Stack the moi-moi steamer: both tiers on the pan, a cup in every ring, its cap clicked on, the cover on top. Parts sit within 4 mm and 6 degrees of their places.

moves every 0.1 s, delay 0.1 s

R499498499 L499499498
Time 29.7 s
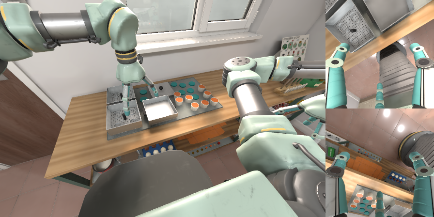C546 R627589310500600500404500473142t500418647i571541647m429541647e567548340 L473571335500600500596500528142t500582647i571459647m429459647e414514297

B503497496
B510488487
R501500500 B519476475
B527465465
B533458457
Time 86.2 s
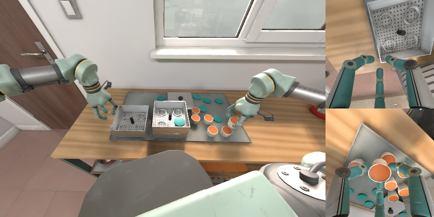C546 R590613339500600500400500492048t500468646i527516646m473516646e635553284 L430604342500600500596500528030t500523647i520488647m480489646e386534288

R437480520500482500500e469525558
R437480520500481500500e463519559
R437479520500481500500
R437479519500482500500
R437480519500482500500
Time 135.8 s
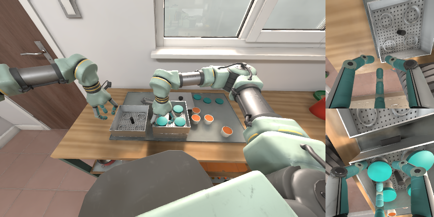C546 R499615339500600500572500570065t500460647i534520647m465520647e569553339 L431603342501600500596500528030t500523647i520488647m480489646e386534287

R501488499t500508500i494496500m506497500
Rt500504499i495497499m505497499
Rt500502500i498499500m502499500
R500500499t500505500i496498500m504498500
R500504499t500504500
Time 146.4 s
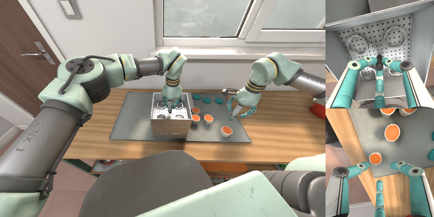C546 R589602338500600500572500570056t500464646i531518647m469518647e634550285 L510602350500600500595500530016t500515646i514492646m486492646e452537310

Lt500503499i503498499m497498499
Lt500507500i506496500m494497500
Li505497500
Lt500505501m496498501
R500490497t500496500i504502500m496503500 L499491498
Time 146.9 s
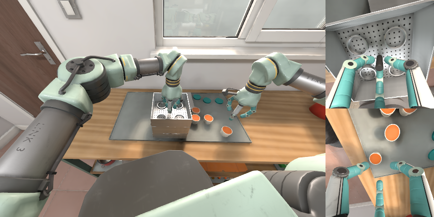C546 R589602338500600500572500570056t500464646i531518647m469518647e634550285 L510602350500600500595500530029t500522646i520488646m481489646e452537310

R502476493501499500500 L499477499i501500501
R508469484501498500500 L498462499
R517473472501496500500 L496451498499500500500
R525487460500495500500i501501500 L488452496
R530503451500494500500 L476461494
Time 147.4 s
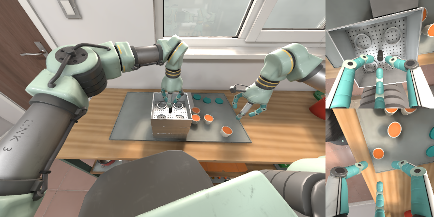C546 R594593330499600501569500572065t500460646i535520647m465520647e637551277 L509588350500600499595500530031t500523646i521488647m480488646e452527308

R533514447499494499500 L462477493
R534520445499493499500e510518432 L450493492
R534521445500493499500e506514426 L443504491
R534521444500493500500e501509422 L440510491
R532519447500494500500e496497426 L440512490
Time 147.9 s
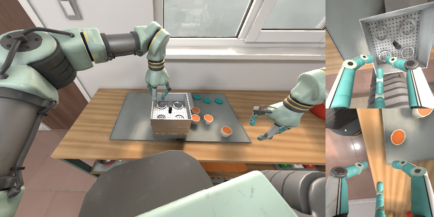C546 R608601308500600501562499579065t500460646i535520647m465520647e641558247 L489585348500600500595500530031t500523646i521488647m480488646e432524306

R528516453499495500500e494488434 L441512490
R521511466e493484455 L445511491
R512506481500498499500e495489477 L452510493
R504501493 L465506495
L480504496
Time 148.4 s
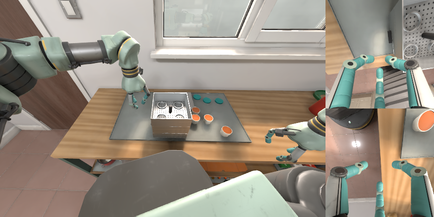C546 R617606295500600501558500582065t500460646i535520647m465520647e638555228 L467590345500600500595500530031t500523646i521488647m480488646e412526302

R500500499500500500500
L498499498
hold
hold
hold
R499498499
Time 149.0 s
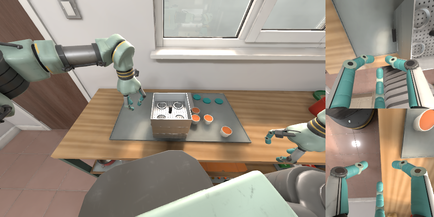C546 R617607295500600500558500582065t500460646i535520647m465520647e638555228 L465590345500600499595500530031t500523646i521488647m480488646e410526301

hold
L500499500
hold
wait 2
B500500501
B499499509
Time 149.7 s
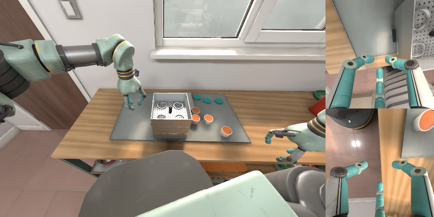C546 R617607295500600500558500582065t500460646i535520647m465520647e638555228 L465590345500600499595500530031t500523646i521488647m480488646e410526301

B498497524
B498495541
B497493554
B496492563
B496491567
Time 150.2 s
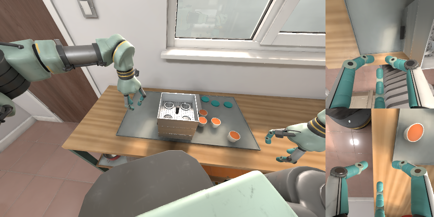C546 R617607295500600500557500582065t500460646i535520647m465520647e639555231 L466591345500600499595500530031t500523646i521488647m480488646e409526299

L499498498 B496491566
B496492561
B497494551
B498496536
B499498519
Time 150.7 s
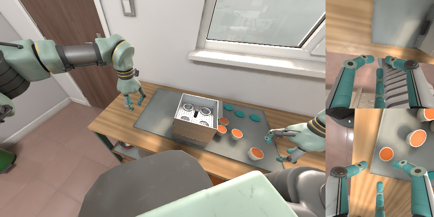C546 R617607295500600500558500582065t500460646i535520647m465520647e638555229 L465590345500600499595500530031t500523646i521488647m480488646e410526300

hold
hold
B500500500
R499499503500499500500
R498502506500498500500
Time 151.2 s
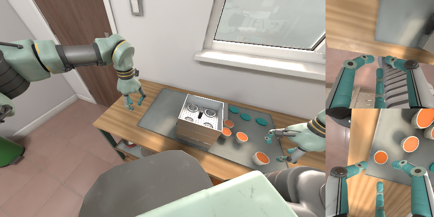C546 R617607295500600500557500582065t500460646i535520647m465520647e638555228 L465590345500600499595500530031t500523646i521488647m480488646e410526301

R498517506
R498533503e500512507
R499540500e499515504
R499535499500500500500e500513501
R500523498e500508501
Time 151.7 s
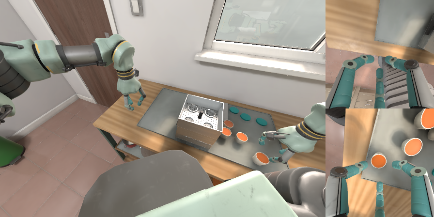C546 R616618297500600500556500583065t500460646i535520647m465520647e639559230 L465591345500600499595500530031t500523646i521488647m480488646e410527301

R499511499
R499503499
hold
hold
R499509497
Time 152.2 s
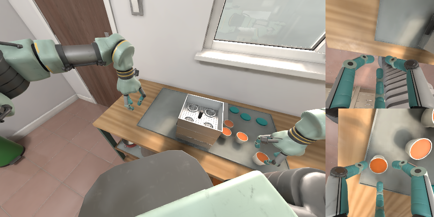C546 R616622297500600500556500583065t500460646i535520647m465520647e639559230 L465590345500600499595500530031t500523646i521488647m480488646e410526301

R499518496
R499522496
R499520497t500504500i496498500m504498500
R499513498t500507500i494496500m506496500
R499506499t500504500i495497499m505497499
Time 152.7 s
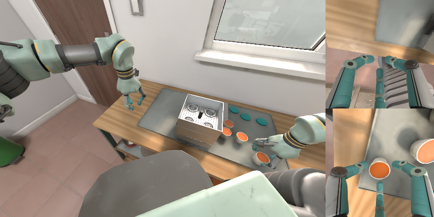C546 R616630296500600500556500583062t500462646i534520647m466520647e638561230 L465590345500600499595500530031t500523646i521488647m480488646e410526301

Rt500502500i498499500m502498500
Rt500504500i496498500m504497500
Rm504498500
Rt500504500i496498500m504498500
Rt500504499i495497498m506497498
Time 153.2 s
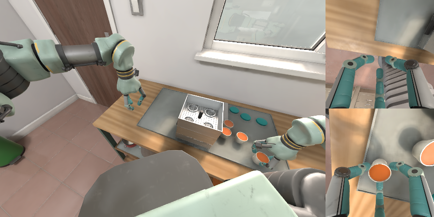C546 R616631296500600500556500583050t500468647i529517647m471517647e638561230 L465590345500600499595500530031t500523646i521488647m480488646e410526301

Rt500509497i488493496m512493496
R498492500501499500500t500513495i484491493m517490493
R496480501501497500500i484491494
R488468504500493500500t500511496
R476459510500487500500e505488523
R465456515500482500500
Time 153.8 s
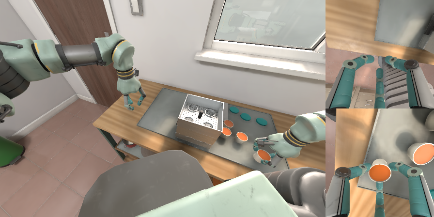C546 R612622298500600500550500587048t500469646i528516646m472516646e639558233 L465590345500600499595500530031t500523646i521488647m480488646e410526301

R459454518500480500500
R457455518500479500500
R457455519500478500500
R457455519500478500500e499492562
R457454519500478500500e495494567
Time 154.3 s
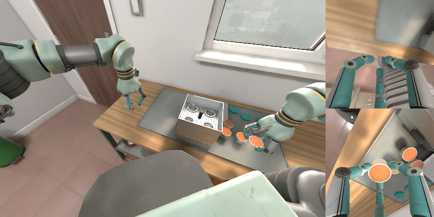C546 R595604306500600500521500598048t500469646i528516646m472516646e641553254 L465591345500600499595500530031t500523646i521488647m480488646e410526301

R457454519500479500500
R457454519500479500500
R456460519500479500500
R452469520500479500500
R449480522500479500500
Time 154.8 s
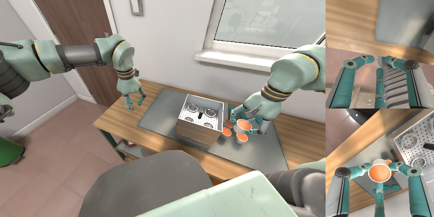C546 R576586315500600501489500599048t500469646i528516646m472516646e635548283 L465591345500600499595500530031t500523646i521488647m480488646e410526301

R445488524500479500500
R448494523500481501500
R454496520500484501500
R468498513500489501500
R482500507
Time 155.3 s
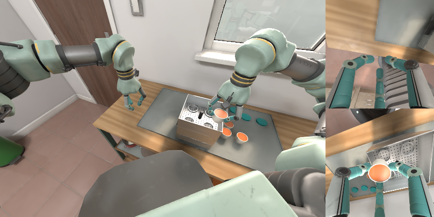C546 R557583325500600500464500593048t500469646i528516646m472516646e621545307 L466591345500600499595500530031t500523646i521488647m480488646e411526301

hold
R499500499500499500500
hold
hold
hold
R499512498
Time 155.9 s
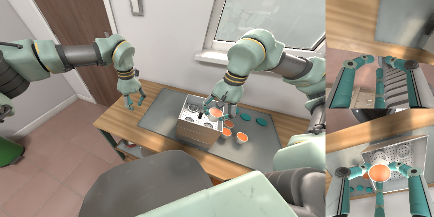C546 R555584326500600500461500592048t500469646i528516646m472516646e620545308 L466590345500600499595500530031t500523646i521488647m480488646e411526301

R500525498
R500536498
R501539498
R500534498501500500500
R500525498t500509498i488494496m512493496
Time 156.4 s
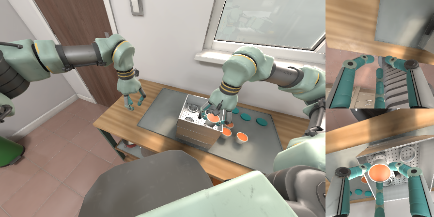C546 R555597325500600500462500592048t500469646i528516646m472516646e622551306 L466590345500600499595500530031t500523646i521488647m480488646e411526301

R499514498t500503499i496498499m504497499
R499506498t500499500i501500500m499500500
Rt500498500i502501500m498501500
Rt500497500i503501500m497502500
R500499499t500496500i503502500m497502500
